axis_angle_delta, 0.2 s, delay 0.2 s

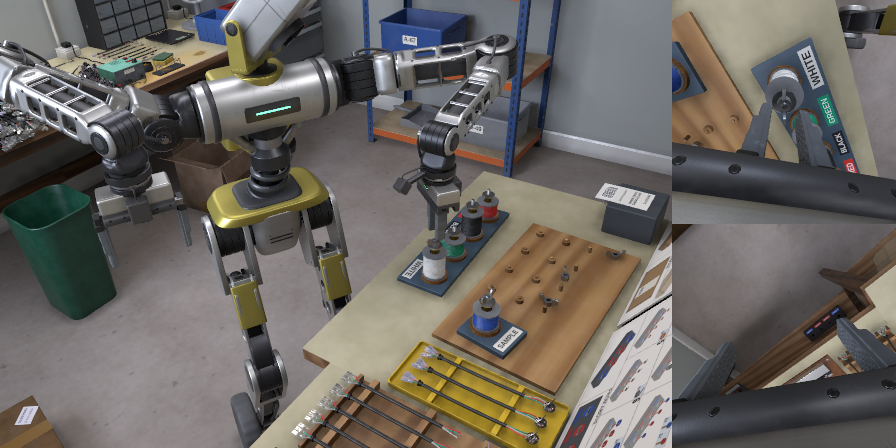R 352 -305 291, 0 0 -100, 0 100 0, 110. L 345 249 138, 0 0 -100, -99 15 0, 27. Base. Camera 1229 -304 868, -77 29 -56, 39 92 -7

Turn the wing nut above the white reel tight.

right position: 0.0 0.0 0.0
left position: 0.0 -0.3 -2.1; rotation: -0.63 -0.12 -0.76 0.1
base: 0.0 0.0 0.0
